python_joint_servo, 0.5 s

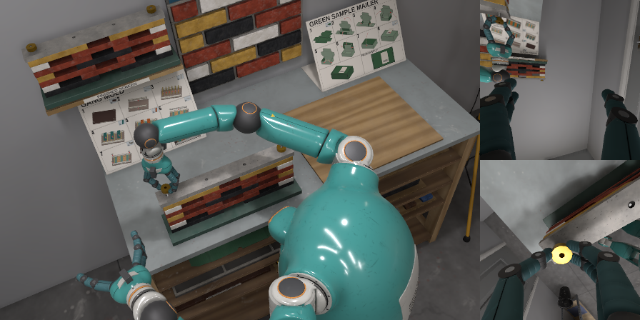R joints 112 26 -72 51 99 -100 -147, 557 -8 234, 1 0 -100, -95 -31 -1, 20, tips 0 -18 145, 12 17 146, -12 20 146. L joints 93 130 -61 125 -51 25 83, 433 348 461, 88 -41 -24, 42 91 0, 126, tips 0 75 145, 12 -74 147, -12 -74 147. Torso joints 477. Base. Camera -159 679 1421, 34 -55 -76, -90 -42 -10
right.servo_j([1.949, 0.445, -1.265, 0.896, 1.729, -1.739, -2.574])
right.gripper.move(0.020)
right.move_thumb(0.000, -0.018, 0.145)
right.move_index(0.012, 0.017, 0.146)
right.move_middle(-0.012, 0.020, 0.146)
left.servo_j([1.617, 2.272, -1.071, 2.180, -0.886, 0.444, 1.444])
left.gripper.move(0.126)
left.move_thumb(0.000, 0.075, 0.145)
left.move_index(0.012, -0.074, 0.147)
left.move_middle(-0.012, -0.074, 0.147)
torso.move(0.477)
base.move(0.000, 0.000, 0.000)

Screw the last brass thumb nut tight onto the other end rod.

right.servo_j([1.937, 0.446, -1.265, 0.910, 1.724, -1.728, -2.566])
right.gripper.move(0.005)
right.move_thumb(0.000, 0.013, 0.128)
right.move_index(0.012, -0.008, 0.134)
right.move_middle(-0.012, -0.007, 0.134)
